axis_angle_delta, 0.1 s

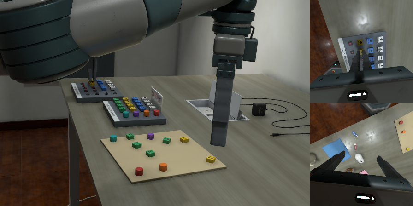R 673 -340 283, 0 0 -100, 29 96 0, 128. L 357 798 62, 0 0 -100, 97 23 0, 9. Base. Camera 491 -1001 534, 9 95 -31, 100 -7 5

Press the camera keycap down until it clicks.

right position: 0.0 0.0 0.0
left position: -0.1 0.0 -0.8; gripper: 0.9
base: 0.0 0.0 0.0
